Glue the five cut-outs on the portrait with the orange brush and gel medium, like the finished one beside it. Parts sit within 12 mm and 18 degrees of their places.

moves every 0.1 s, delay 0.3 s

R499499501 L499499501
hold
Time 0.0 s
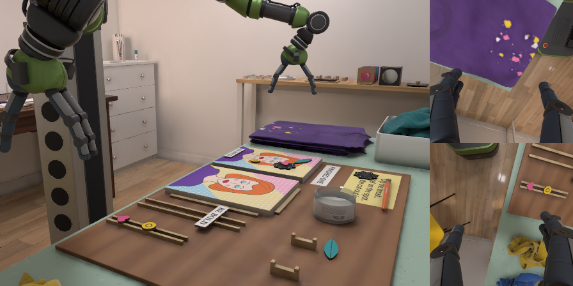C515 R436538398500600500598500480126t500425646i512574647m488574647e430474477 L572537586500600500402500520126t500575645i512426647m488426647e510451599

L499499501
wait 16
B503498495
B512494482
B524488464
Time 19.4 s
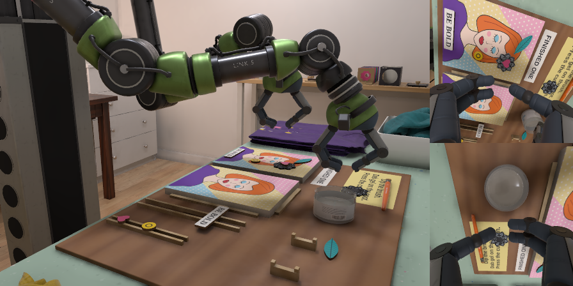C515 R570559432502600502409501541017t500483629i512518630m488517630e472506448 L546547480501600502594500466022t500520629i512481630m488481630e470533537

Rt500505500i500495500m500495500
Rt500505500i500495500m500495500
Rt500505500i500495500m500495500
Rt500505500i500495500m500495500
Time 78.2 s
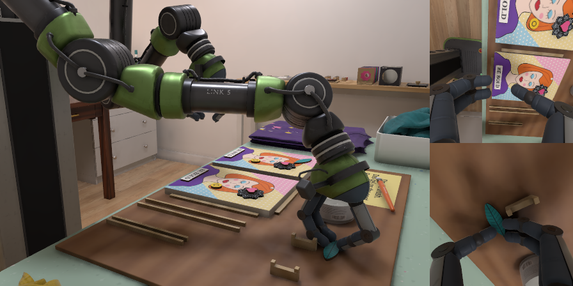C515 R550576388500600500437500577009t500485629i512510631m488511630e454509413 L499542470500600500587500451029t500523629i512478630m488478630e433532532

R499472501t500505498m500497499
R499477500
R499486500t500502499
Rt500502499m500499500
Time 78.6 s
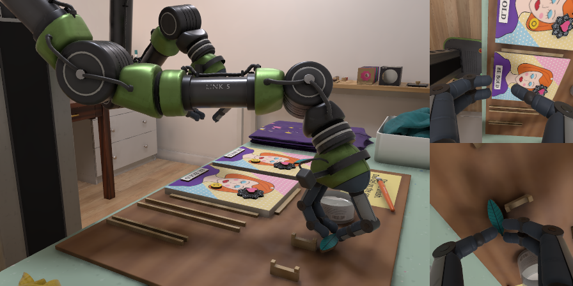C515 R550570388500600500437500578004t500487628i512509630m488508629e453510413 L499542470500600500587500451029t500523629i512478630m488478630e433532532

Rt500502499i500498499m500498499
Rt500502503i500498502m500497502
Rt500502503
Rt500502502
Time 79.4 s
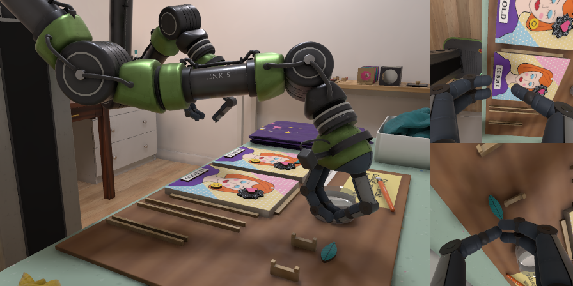C515 R550565388500600500437499577000t500492630i512504631m488505631e453510413 L499542470500600500587500451029t500523629i512478630m488478630e433532532

R493499498500499500500t500481514i500521514m500521514
R492498498500498500500
R491498497t500494505i500506505m500507505
R490498496501497500500
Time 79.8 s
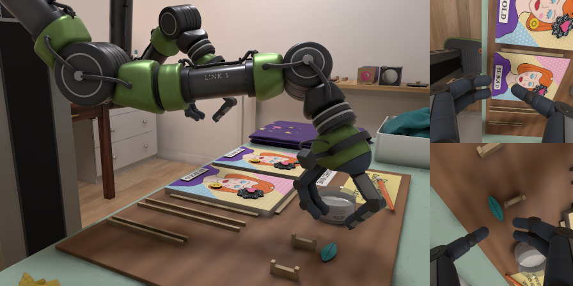C515 R549565387499600500436499577061t500460641i512539642m488538642e452511413 L499542470500600500587500451029t500523629i512478630m488478630e433532532

R488499496501497500500i500502501m500502501
R487499495501497500500
R486498495500497500500
R484498494500496501500
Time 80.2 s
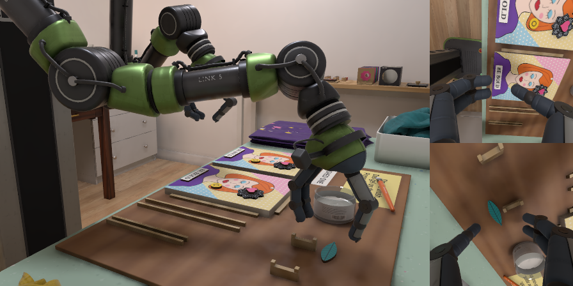C515 R546565386499600501434499575073t500454645i512545647m488545647e449513413 L499542470500600500587500451029t500523629i512478630m488478630e433532532

R484498494500496501500
R484498495501496501500
R485498495
R487498495501497500500
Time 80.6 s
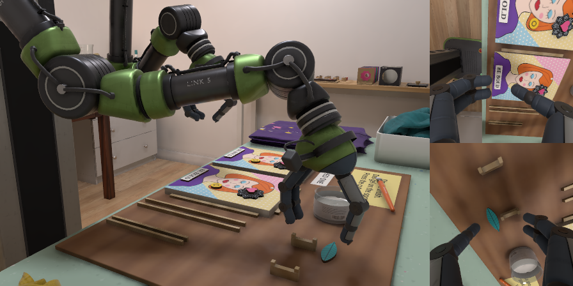C515 R542565384499600501431498572074t500454646i512545647m488545647e445516412 L499542470500600500587500451029t500523629i512478630m488478630e433532532

R488499496
R490499496500497501500
R491499497
R492499498500498501500
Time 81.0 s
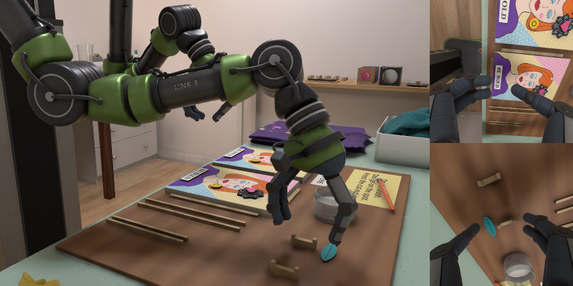C515 R537564383498600502428497570074t500454646i512545647m488545647e441519412 L499542470500600500587500451029t500523629i512478630m488478630e433532532

R493499498
hold
R496499499500499500500
hold
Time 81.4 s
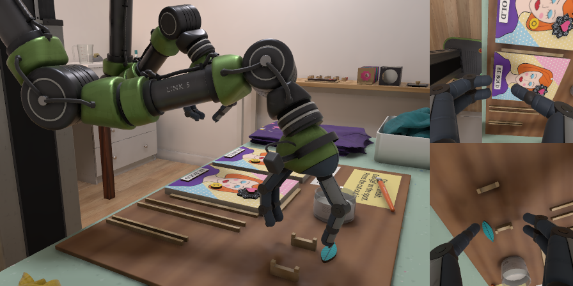C515 R534564382497600502427497568074t500454646i512545647m488545647e439520411 L499542470500600500587500451029t500523629i512478630m488478630e433532532

hold
R499499500
hold
hold
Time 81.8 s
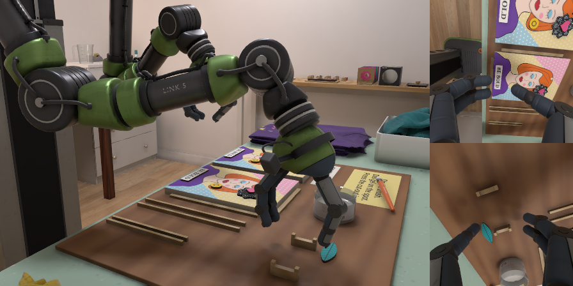C515 R533564381497600502426497567074t500454646i512545647m488545647e439520411 L499542470500600500587500451029t500523629i512478630m488478630e433532532

R499507500
R499514500
R499520500
R499519500
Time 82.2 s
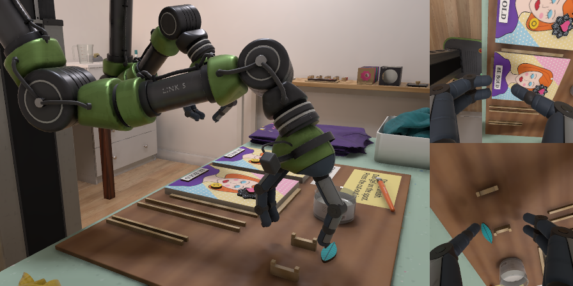C515 R533564381497600502426496567074t500454646i512545647m488545647e439520411 L499542470500600500587500451029t500523629i512478630m488478630e433532532

R499514501
R499509501
R500504503
R501501504
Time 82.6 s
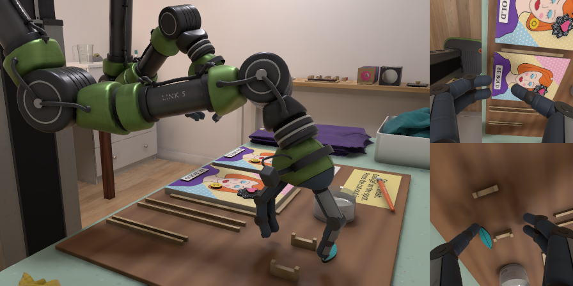C515 R533570381497600502426496567074t500454646i512545647m488545647e438521411 L499542470500600500587500451029t500523629i512478630m488478630e433532532

R503499507
R505499509
R506499511
R506499512
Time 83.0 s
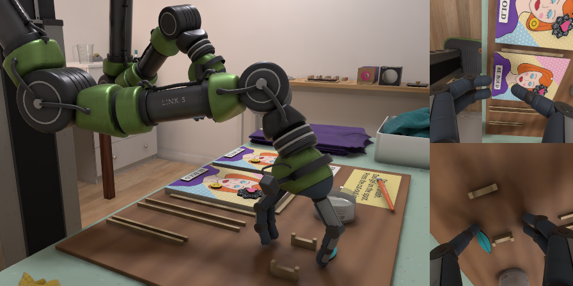C515 R534572382497600502426497567074t500454646i512545647m488545647e438521412 L499542470500600500587500451029t500523629i512478630m488478630e433532532

R506499513
R506499513
R506499512
R505499510
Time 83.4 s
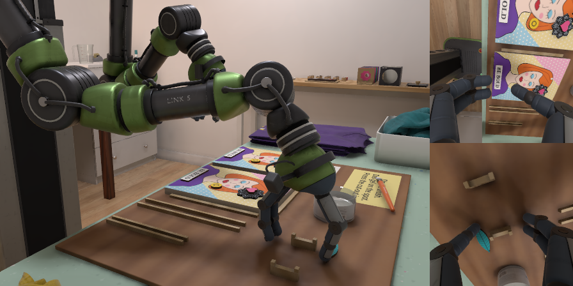C515 R536572386497600502426496567074t500454646i512545647m488545647e440520413 L499542470500600500587500451029t500523629i512478630m488478630e433532532

R502497507
R500494503
R499486500
R501479499
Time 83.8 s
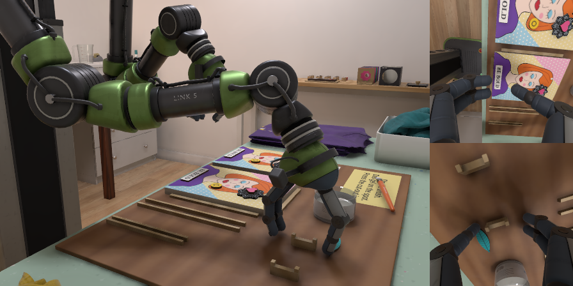C515 R538572389497600502426497567074t500454646i512545647m488545647e441519414 L499542470500600500587500451029t500523629i512478630m488478630e433532532

R507479499500500499500
R515483500
R524490500499500498500
R530493501
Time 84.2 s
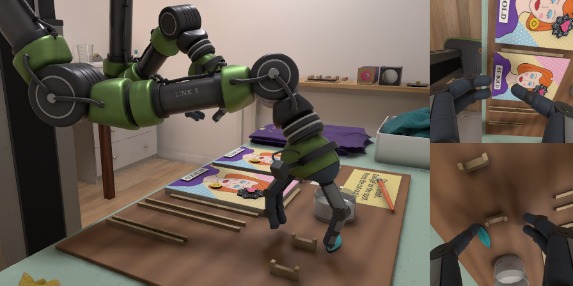C515 R539566390498600502426497567074t500454646i512545647m488545647e442518414 L499542470500600500587500451029t500523629i512478630m488478630e433532532

R527496501498500498500
R520496501
R511498500
R506498500
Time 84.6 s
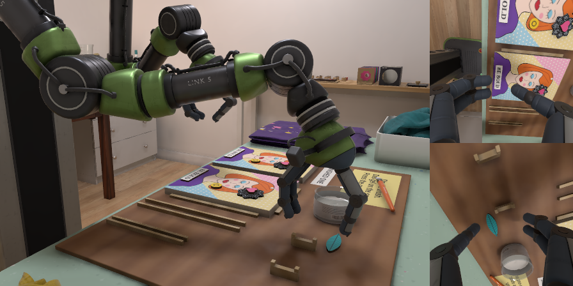C515 R547564390499600501426498567074t500454646i512545647m488545647e450513414 L499542470500600500587500451029t500523629i512478630m488478630e433532532

R502499500
hold
hold
R499501500500498500500t500504496i500496495m500496495
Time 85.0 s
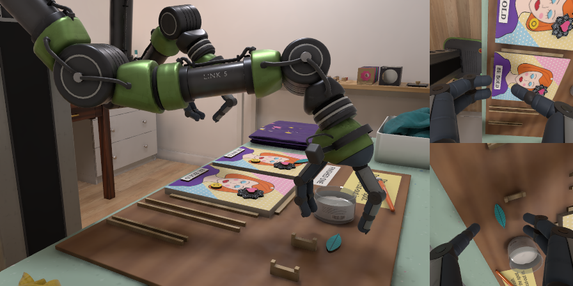C515 R551563390500600500426500567074t500454646i512545647m488545647e453510414 L499542470500600500587500451029t500523629i512478630m488478630e433532532

R498502500500496500500t500512485i500488485m500488485
R498504499500495500500t500512485i500488485m500488485
R498506499500494499500t500511489i500489490m500489490
R499507499500494499500t500510495i500490496m500490496
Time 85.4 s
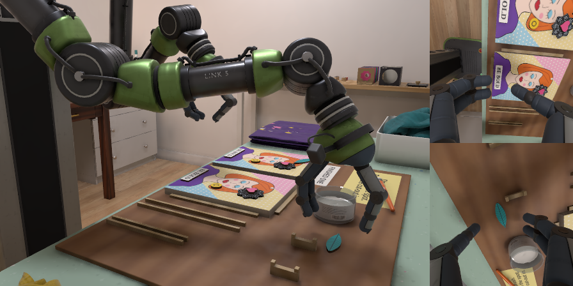C515 R551564390500600500425500567067t500457643i512541644m488541644e452510414 L499542470500600500587500451029t500523629i512478630m488478630e433532532

R499509499500494500500t500501499i500500499m500500499
R499509499500494500500t500503500i500497500m500497500
R498511499500495500500t500503499i500498499m500498499
R499511500t500508497i500494498m500494498
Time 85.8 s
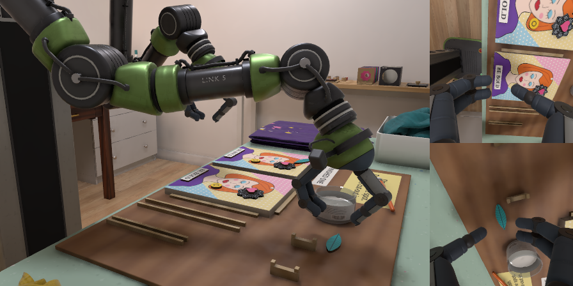C515 R551566390500600500421500561038t500472630i512526631m488527631e451511413 L499542470500600500587500451029t500523629i512478630m488478630e433532532

R499511500500498500500t500501500i500499500m500499500
R499510500t500504499i500497500m500497500
R499510500t500499501i500501501m500501501
R499510500i500500501m500500501
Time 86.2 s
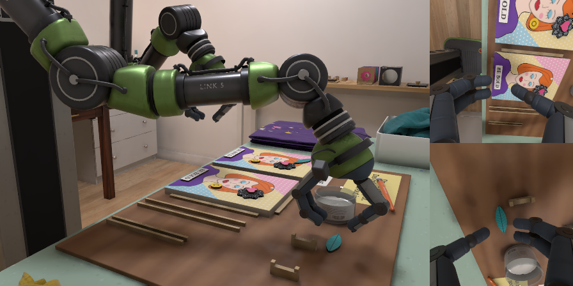C515 R551570389500600500418500557030t500476628i512524630m488524629e451511413 L499542470500600500587500451029t500523629i512478630m488478630e433532532

R499510500
R499510500
R499510500
hold
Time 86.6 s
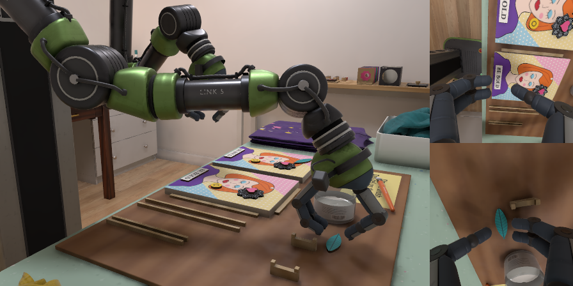C515 R551574389500600500418500557031t500476629i512524631m488524631e451511413 L499542470500600500587500451029t500523629i512478630m488478630e433532532

hold
hold
R498501499t500503501i500495500m500496500
Rt500504501m500495500
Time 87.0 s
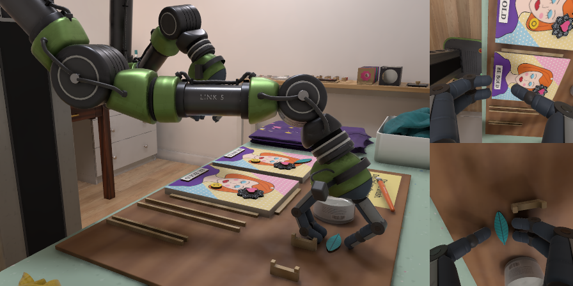C515 R551577389500600500418500557031t500476629i512524631m488524631e452511413 L499542470500600500587500451029t500523629i512478630m488478630e433532532

Rt500505501i500495500m500495500
R497501499t500505500i500495500m500495500
Rt500505500i500495500m500495500
Rt500505500i500495500m500495500
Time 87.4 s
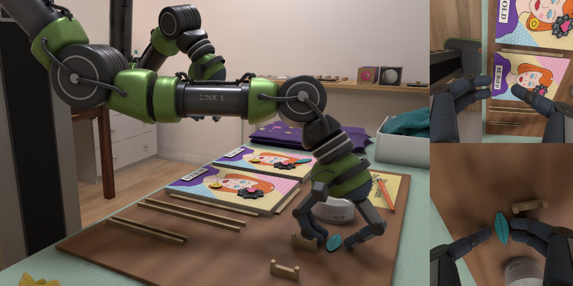C515 R551577389500600500417500557024t500479630i512519631m488520631e452511413 L499542470500600500587500451029t500523629i512478630m488478630e433532532

Rt500505500i500495500m500495500
Rt500505500i500495500m500495500
Rt500500499i500499500m500495500
Rt500502499i500498499m500498499
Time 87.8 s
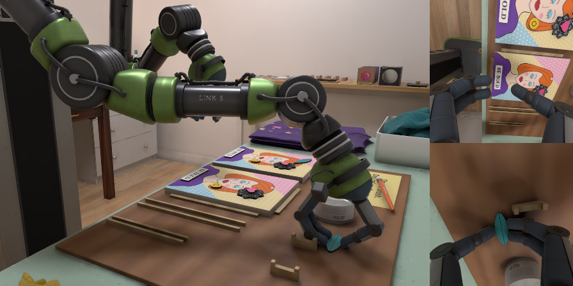C515 R551577389500600500418500557014t500483630i512514631m488515631e451511413 L499542470500600500587500451029t500523629i512478630m488478630e433532532

Rt500505497i500496497m500497497
Rm500497497
R499500500t500505498i500495498m500496498
R498497500t500505498i500495497
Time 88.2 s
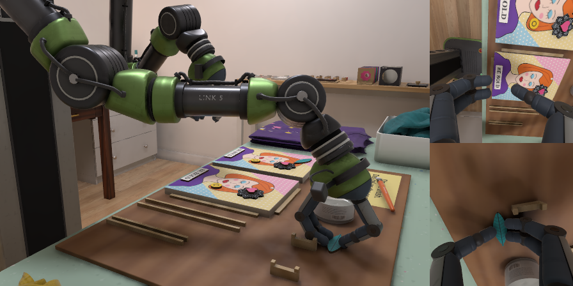C515 R551577389500600500418500557011t500484629i512513631m488513631e451511413 L499542470500600500587500451029t500523629i512478630m488478630e433532532

R498493500i500494497m500495498
R499488500t500506497
R499480500
R499473500t500508496i500494497
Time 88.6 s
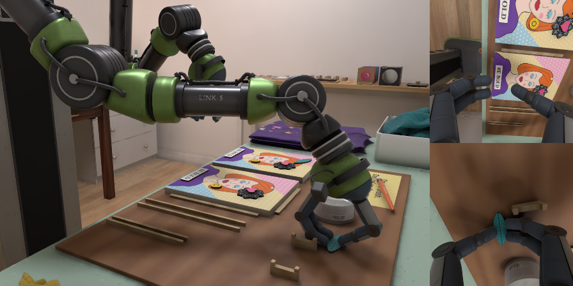C515 R551576389500600500418500557010t500485629i512513631m488513631e451511413 L499542470500600500587500451029t500523629i512478630m488478630e433532532

R499473500t500509495i500493496m500494497
R499477500
R499486500
hold
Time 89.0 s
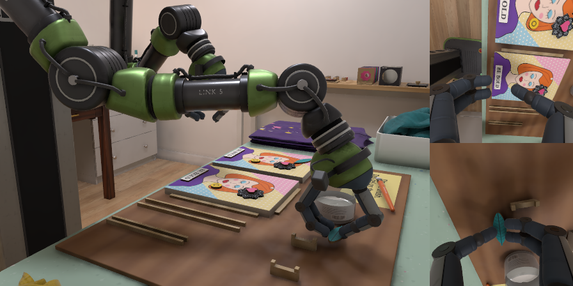C515 R551570389500600500418500557010t500485629i512513631m488512631e451512413 L499542470500600500587500451029t500523629i512478630m488478630e433532532

R499497500
hold
hold
hold
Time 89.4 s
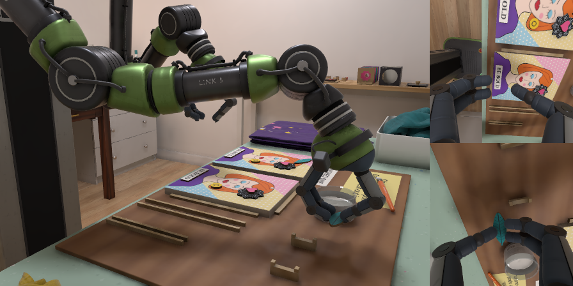C515 R551565389500600500418500557010t500485629i512513631m488512631e451512413 L499542470500600500587500451029t500523629i512478630m488478630e433532532

R497498502500502500500t500510494i500492496
R495497504500506500500
R491494507500511500500
R488492510500515500500
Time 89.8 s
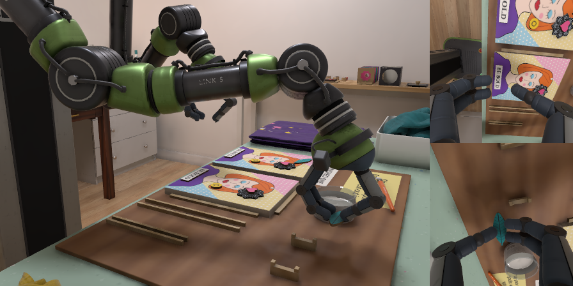C515 R551565389500600500418500557010t500485629i512513631m488512631e451512413 L499542470500600500587500451029t500523629i512478630m488478630e433532532

R485490514500519500500
R484489515500522500500
R484489516500524500500
R485490516500525500500
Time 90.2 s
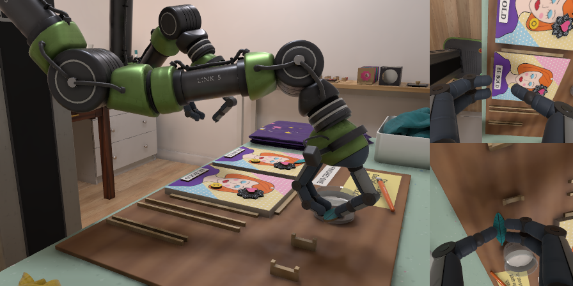C515 R547563392500600500427500569010t500485629i512513631m488512631e449513415 L499542470500600500587500451029t500523629i512478630m488478630e433532532

R487491516500525500500
R488493516500524500500
R490495516500524500500
R491497516500524499500
